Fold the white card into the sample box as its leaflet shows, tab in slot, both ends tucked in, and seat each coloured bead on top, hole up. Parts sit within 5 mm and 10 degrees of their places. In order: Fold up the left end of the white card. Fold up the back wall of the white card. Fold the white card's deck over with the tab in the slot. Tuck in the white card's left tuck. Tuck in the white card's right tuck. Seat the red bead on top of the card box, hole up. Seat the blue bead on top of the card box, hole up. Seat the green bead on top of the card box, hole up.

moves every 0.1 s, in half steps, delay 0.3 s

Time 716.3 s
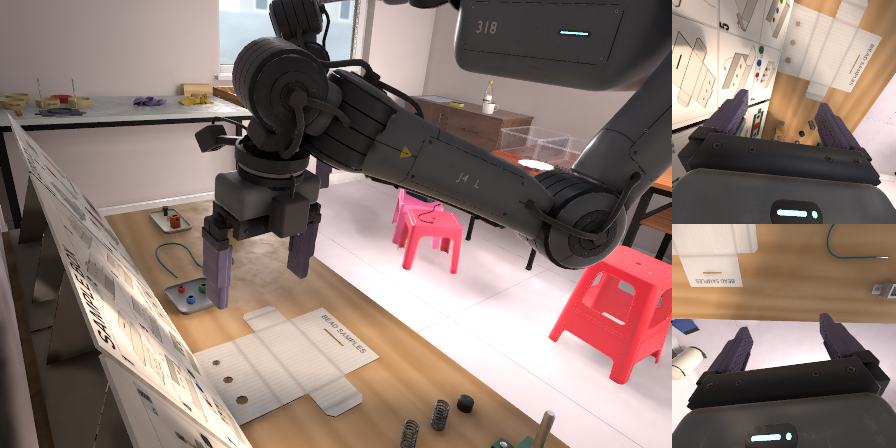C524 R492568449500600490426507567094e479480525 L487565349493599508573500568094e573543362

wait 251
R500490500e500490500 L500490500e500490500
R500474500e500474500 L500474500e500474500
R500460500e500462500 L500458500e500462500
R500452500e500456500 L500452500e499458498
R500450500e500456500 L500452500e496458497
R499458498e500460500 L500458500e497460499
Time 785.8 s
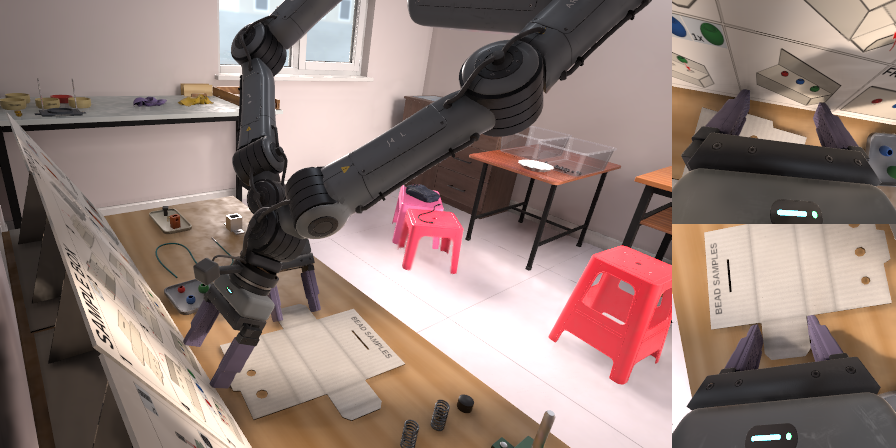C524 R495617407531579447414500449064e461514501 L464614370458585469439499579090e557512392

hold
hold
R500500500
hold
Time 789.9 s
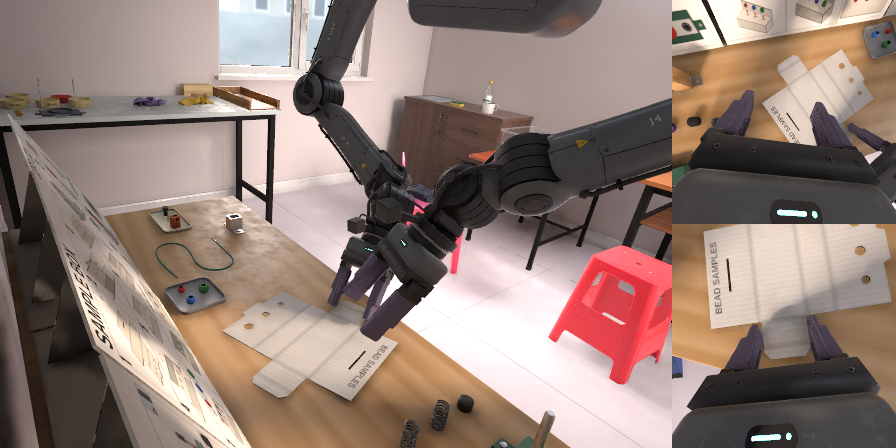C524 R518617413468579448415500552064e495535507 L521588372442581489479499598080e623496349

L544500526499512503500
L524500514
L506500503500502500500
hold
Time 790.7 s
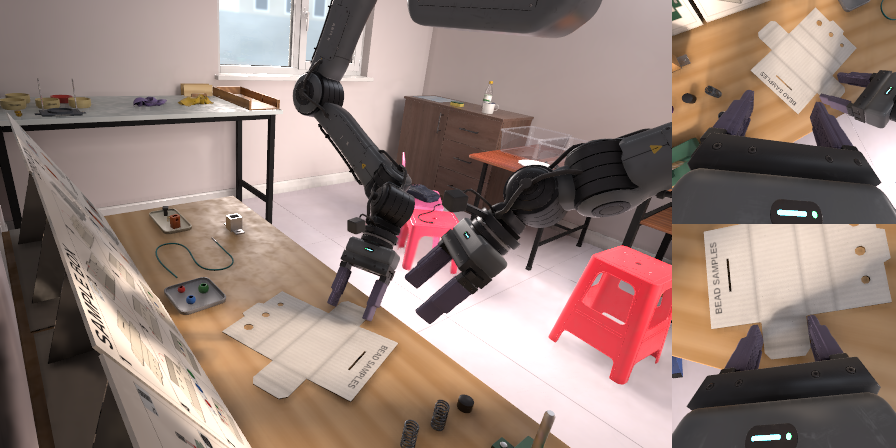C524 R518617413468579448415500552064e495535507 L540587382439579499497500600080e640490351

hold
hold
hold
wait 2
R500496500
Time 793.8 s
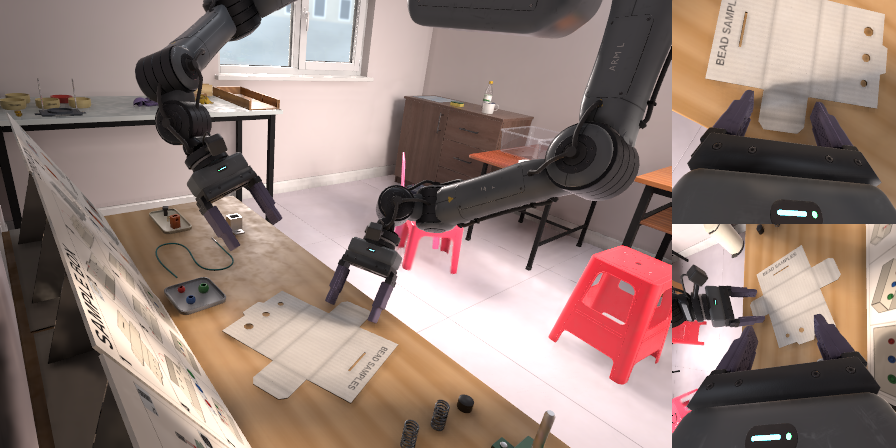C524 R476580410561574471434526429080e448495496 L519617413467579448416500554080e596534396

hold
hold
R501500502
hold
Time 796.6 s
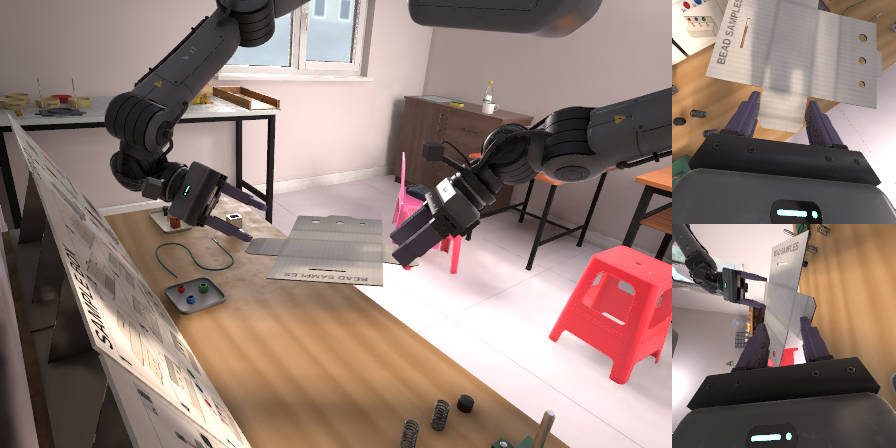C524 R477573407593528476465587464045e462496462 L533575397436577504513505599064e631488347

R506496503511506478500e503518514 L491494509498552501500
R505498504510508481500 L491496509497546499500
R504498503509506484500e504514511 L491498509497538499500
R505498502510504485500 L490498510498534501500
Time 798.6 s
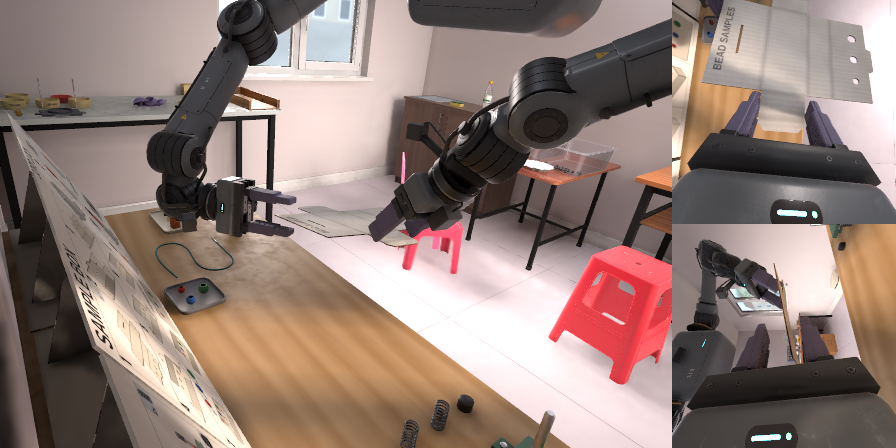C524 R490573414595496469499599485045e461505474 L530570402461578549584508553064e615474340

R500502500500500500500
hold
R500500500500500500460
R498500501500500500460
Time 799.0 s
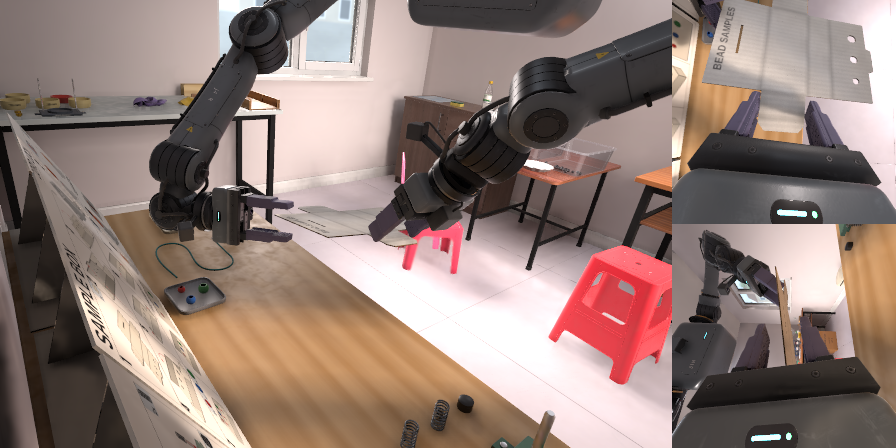C524 R489574412596492473502598480045e466507469 L531570402461578549584508553064e615474340

R500500500500500500460
hold
hold
R498500501500500500466
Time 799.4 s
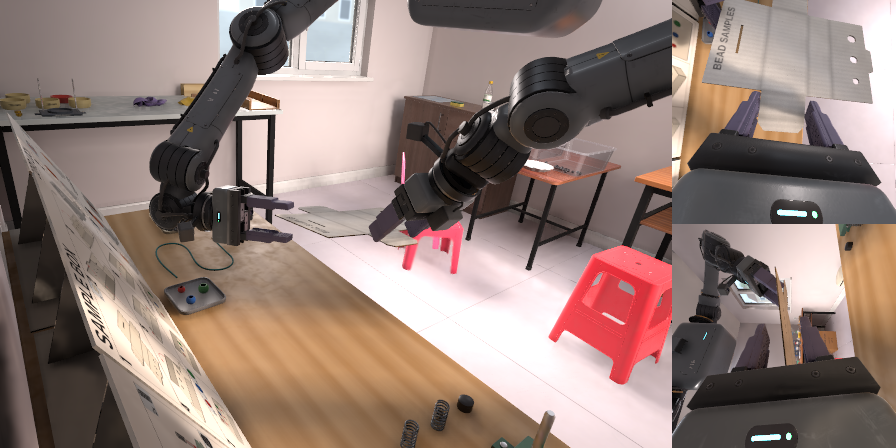C524 R489574412596492473502598481045e467507469 L531570402461578549584508553064e615474340

hold
R500500500
hold
hold
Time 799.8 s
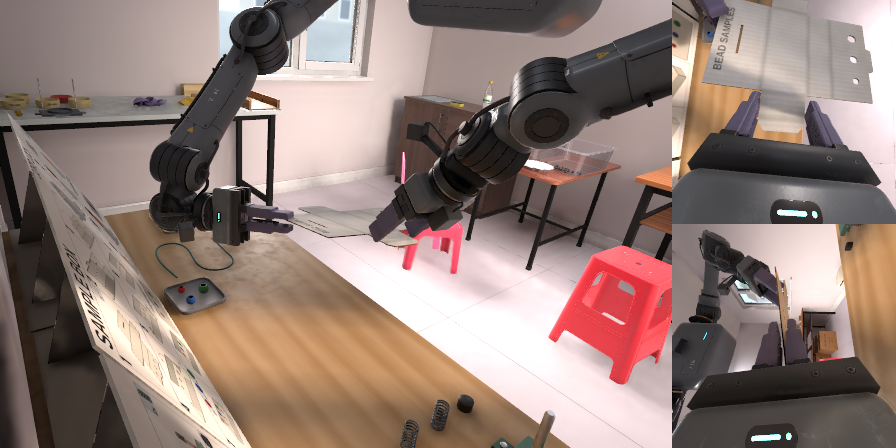C524 R490574412596492473502598480005e467507469 L531570402461578549584508553064e615474340

R500500500501500502500 L500502500
R501502497496500509500 L501512497500498500500
R502506495491500516500 L502522495
R501510493486500521500 L502528495500496500500
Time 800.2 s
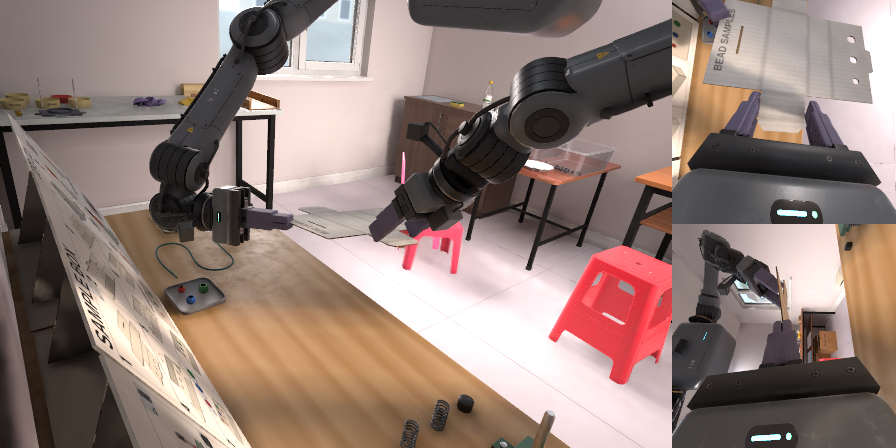C524 R490574412596492473502598481001e467507469 L531570402461578549584508553064e615474340

R503512494482500526500 L502532495501496497500
R506512494480500529500e470480523 L502538492503496496500
R508514493477502533500e470484532 L501542490501496497500
R512518493474500537500e469488544 L504548491500494496500
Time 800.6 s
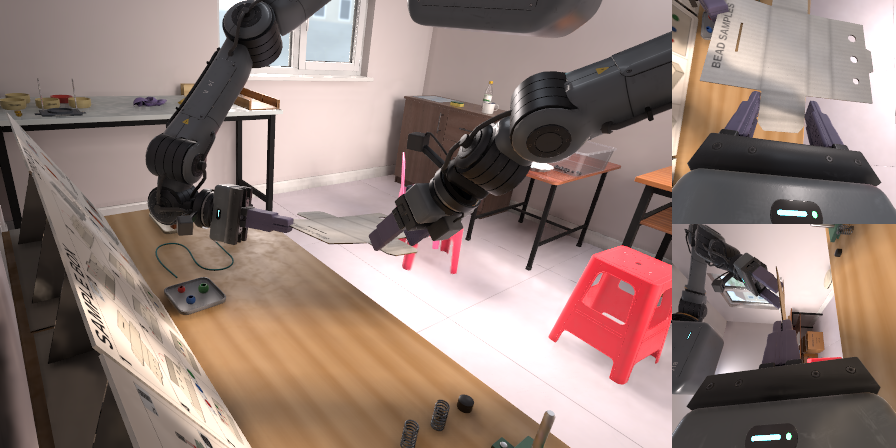C524 R490575411596502473491596475001e463504471 L531574401460578548583509555064e615477341

R512522493474498539500 L502552492502492495500
R514526492473498538500 L501556490503492496500
R517530493473498538500 L503556489501494497500
R519532494472498536500 L503556489501492497500
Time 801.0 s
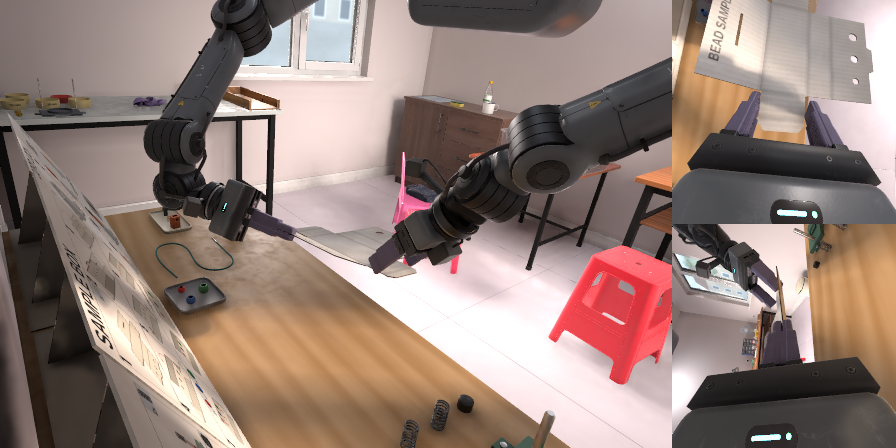C524 R491579409593523470466585459001e456500478 L532583399460578547581507558064e614481342

R519534497472496536500 L503556489503492496500
R521534497470496537500 L503556489503492496500
R520534498471496534500 L503554489501492497500
R513536495482496521500 L502550492500494496500
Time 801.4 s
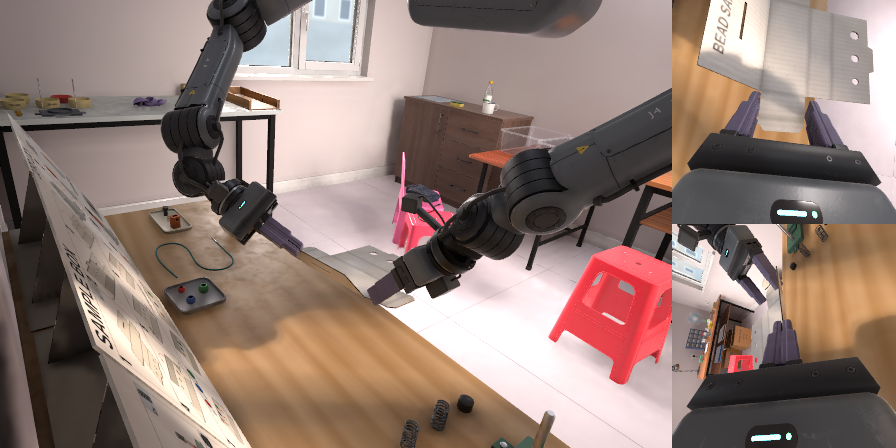C524 R495586408583543465444561444001e452500488 L533596396458578546578504563064e612488345

R507538487494494510500 L502544492501494497500
R502534483500494504500 L501538490501494497500
R504532486503496501500 L502534492501496497500
R501528490503496501500 L502530495502496499500
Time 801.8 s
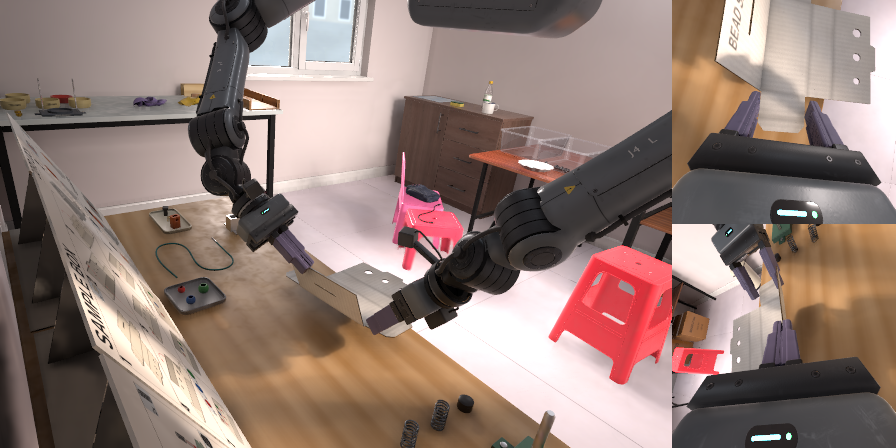C524 R499594407572556458434534433001e452501493 L533608394458579545575502566064e609495348

R501524493 L501524497502496499500
R502514495 L501512497
hold
R502504499500500500500
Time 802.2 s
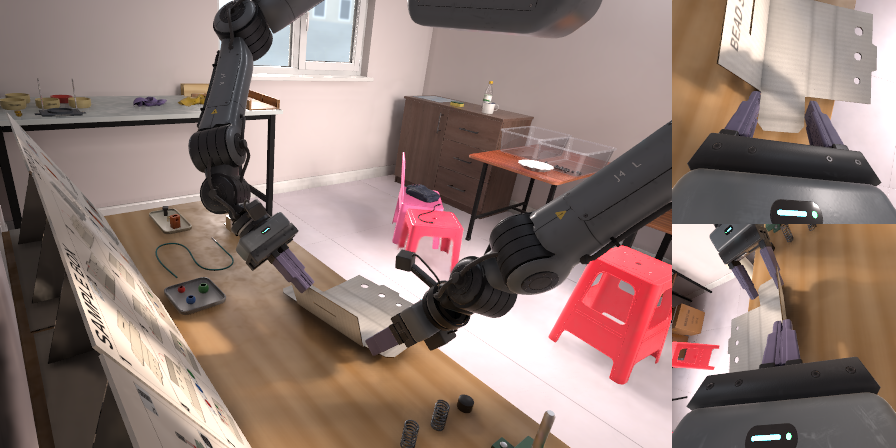C524 R499601404572558462436534431001e456504485 L534616393457578545572500569064e608500351

hold
hold
L497500499497500504510
L497500499497500504508
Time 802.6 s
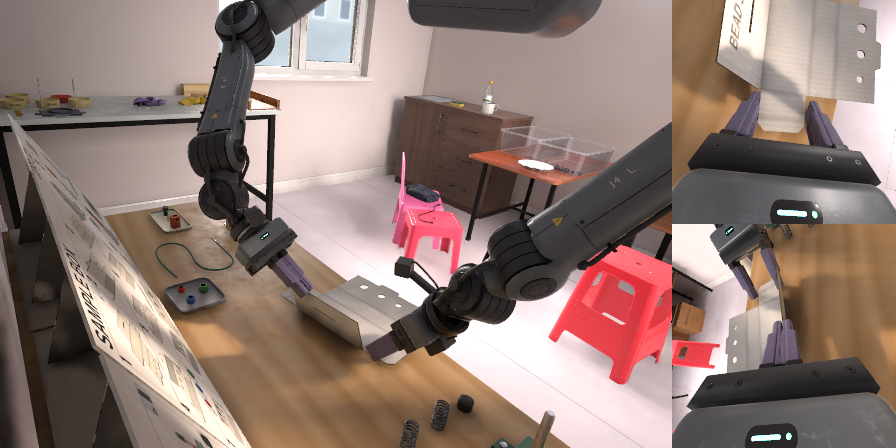C524 R499602403573558463437535431001e457505483 L534617393458579545572498570064e607501352

hold
hold
hold
R500502500
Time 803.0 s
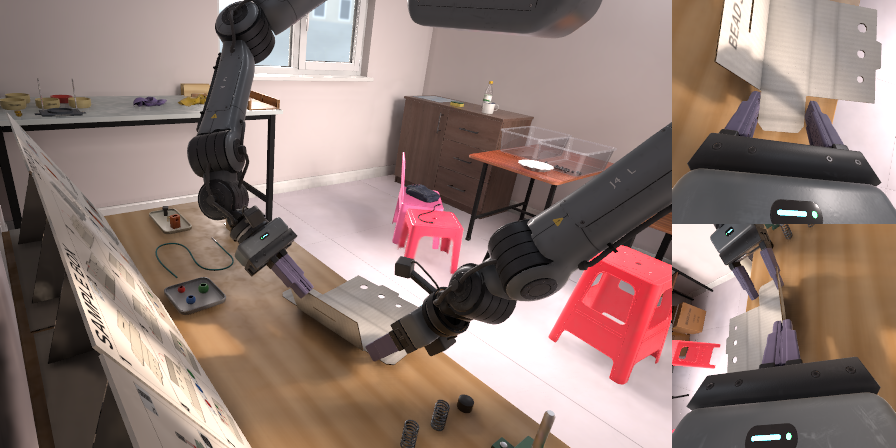C524 R499602403573558463437535431001e457505483 L534617392457579545572499570064e607501352

L504498500
L503476501
L500458500e510470481
L501470497
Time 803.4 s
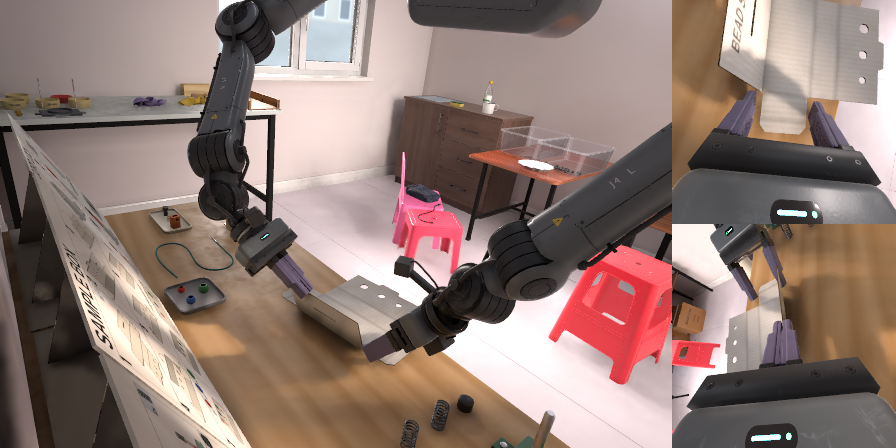C524 R499603403573558463437535431001e457505483 L533617392457579544572500570074e608501352

L500490500
hold
hold
hold
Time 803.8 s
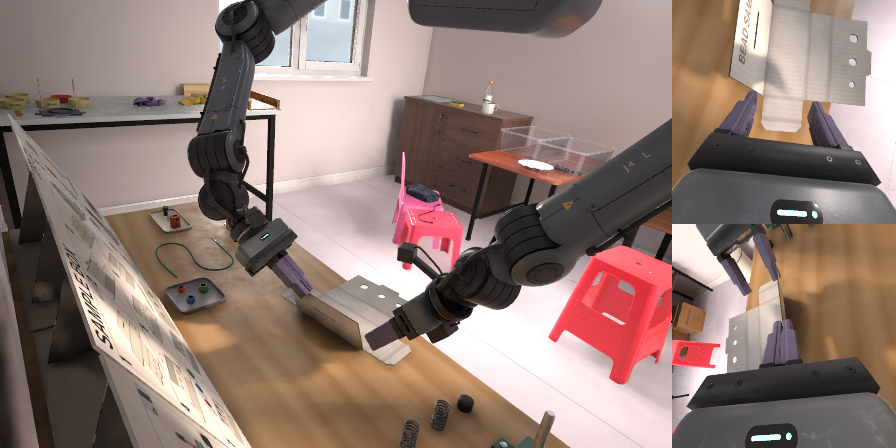C524 R499603403573558463437535431001e457505483 L533611392456579544571501570072e609497349

hold
L508484502508472489482
L517470507515440478500
L534472516520424473500
L548478526522418474500
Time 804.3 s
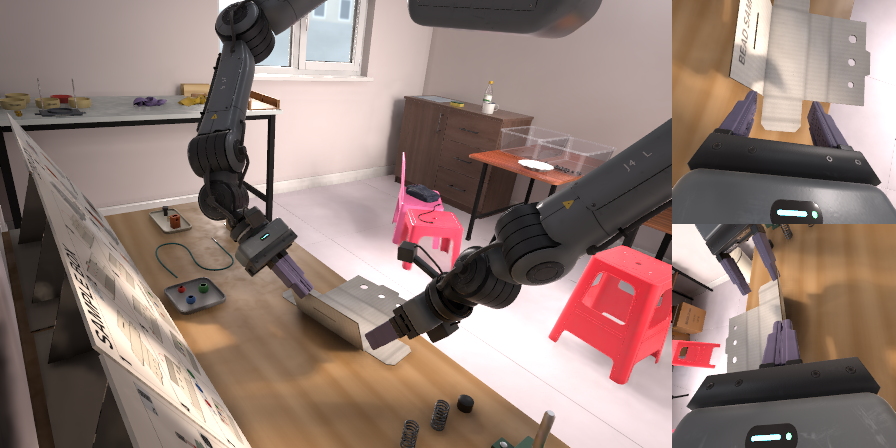C524 R499603403573558463437535431001e457505483 L533611392456579544571500570072e609497349

L559488536523414480500
L562498539525412484500
L564508542527412487500e562522534
L560516543527414492500
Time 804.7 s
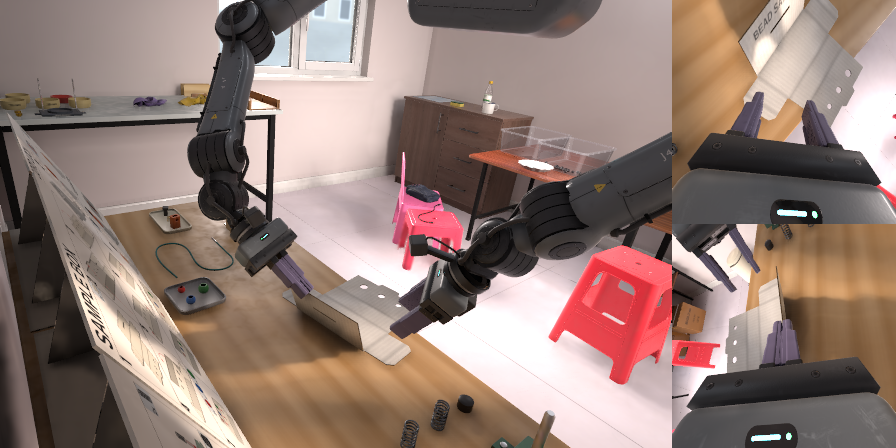C524 R499603403573558463437535431001e457505483 L541605396451582530523479595054e624497350

L557524546528414496500
L554528548530412500500
L547536549530412504500
L539544547529414507500
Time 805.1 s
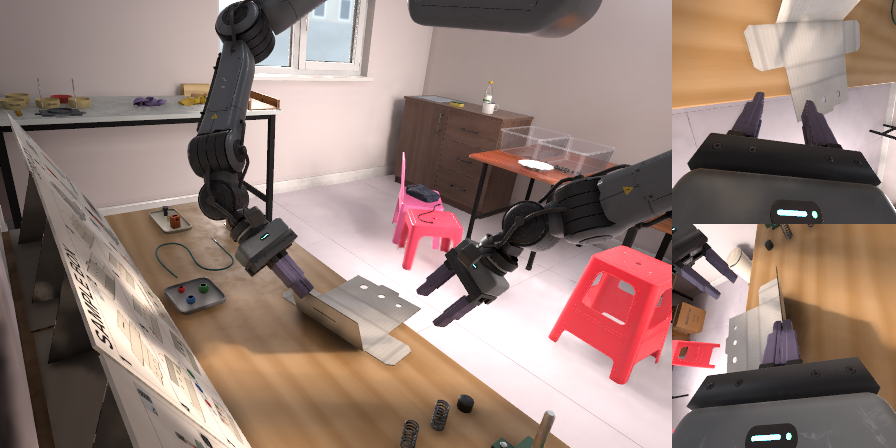C524 R499603403573558463437535431001e457505483 L554606405446583512457461582054e639502358

L524552548530414513500
L510558547530414518500e493572600
L493558542532416521500
L481554531530420522500
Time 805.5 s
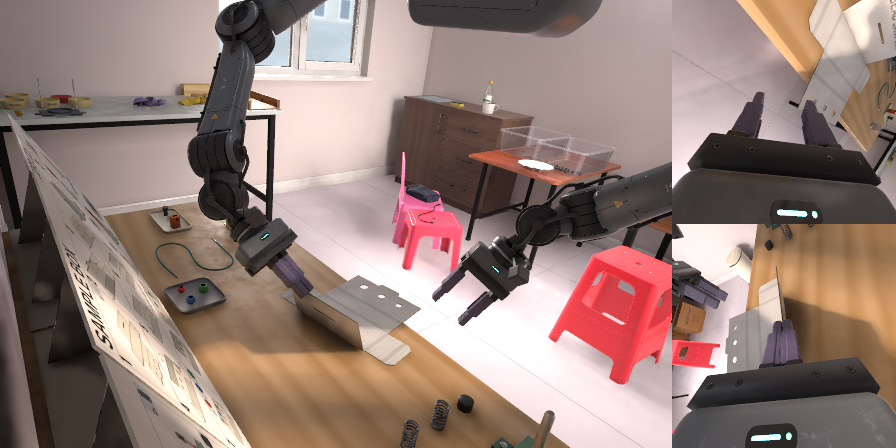C524 R499603403573558463437535431001e457505483 L565614415443582493420447527054e647514373

L478546523525436521500
L475534521516454516500
L459516529508476510500
L441502546
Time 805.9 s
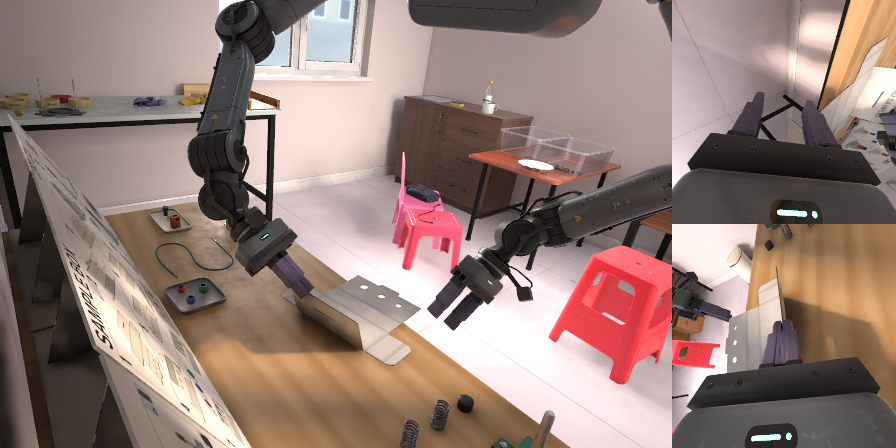C524 R499603403573558463437534431001e457505483 L565627424442577475433437461054e644528396

L436498546e452520538
L443496538e455516529
L457490521
L473482508
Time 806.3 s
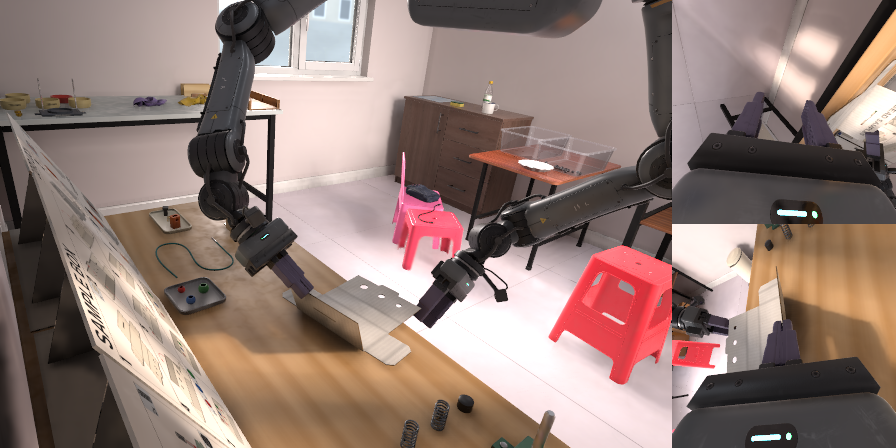C524 R499603403573558463437535431001e457505483 L556631431441574468449435443054e637535410

L485466497501500497500
L488448491503500496500
L483434482506500494500
L479430475510500492500
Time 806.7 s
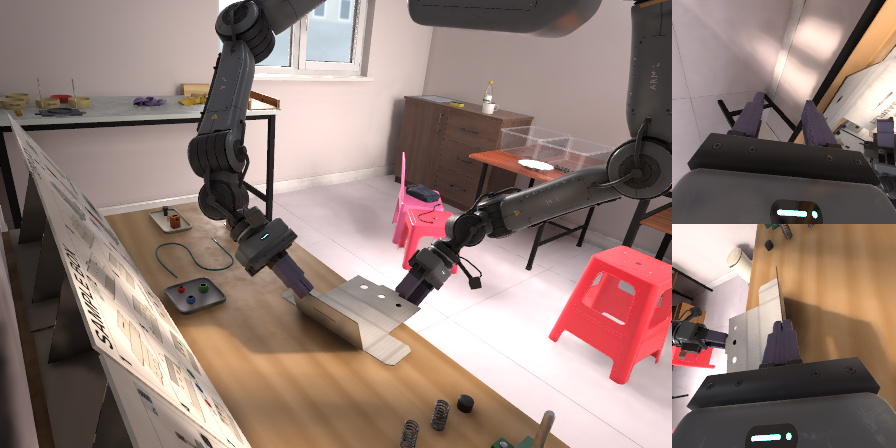C524 R499603403572558463437534431001e457505483 L546629437442575468448436444054e631537414

L479442475514500488500
L481458478520500482500e504488452
L481470483527500478500
L481476483530500475500e518490483
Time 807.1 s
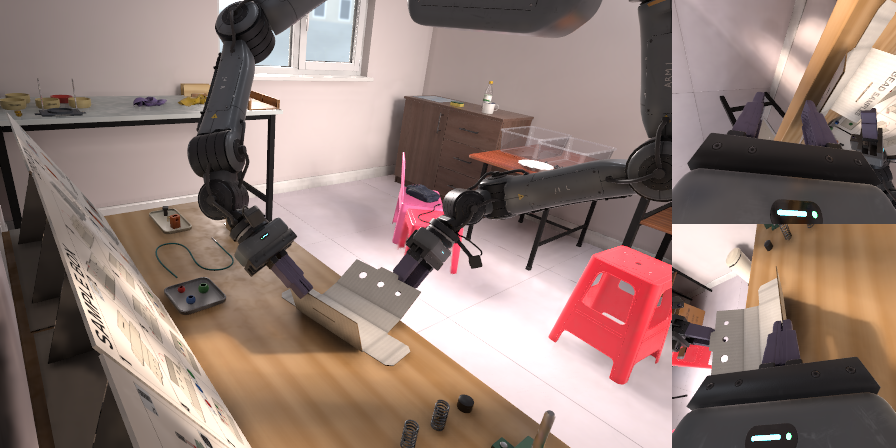C524 R499603403572558462436534431001e457505483 L543616434445579472446441441054e635535407

L484480484529500473500e528500530
L486484487529502473500e525510575
L490488490528502476500e506516611
L491490487528500476500e476520643
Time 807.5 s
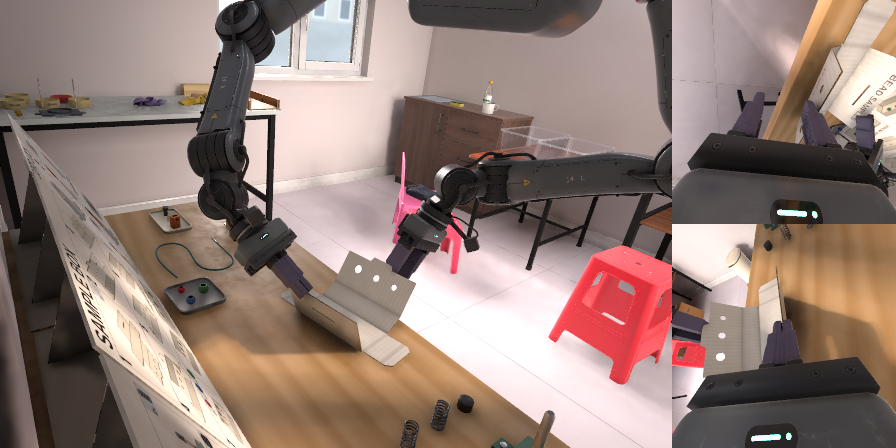C524 R499602403572558462436534431001e457505483 L539608431459590487438462432054e637532400

L491492487527500474500e433516664
L492496486525502475500e407506647
L498504488506502494500e472502536
L500508487480500518500e559498413
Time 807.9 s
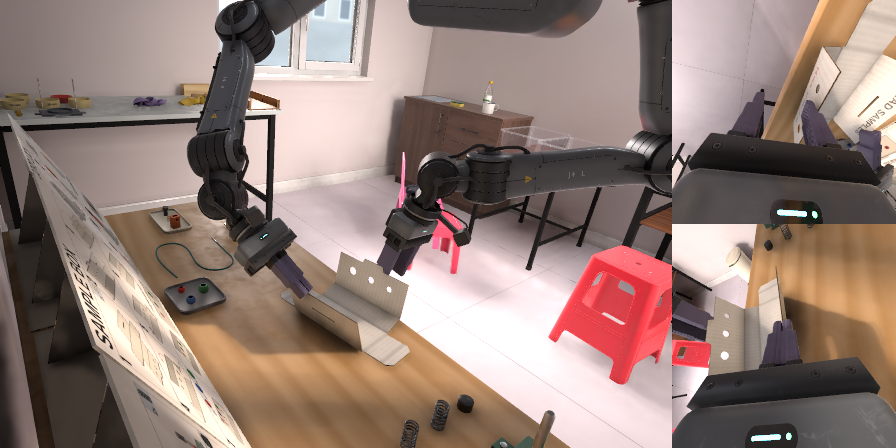C524 R499602403572558462437534430001e457505483 L536604428476597506433489427054e638535422

L507510483468500529500e584490354
L505512488468500529500e556482360
L499512494468500529500e519482389
L497512495468500529500e497488424
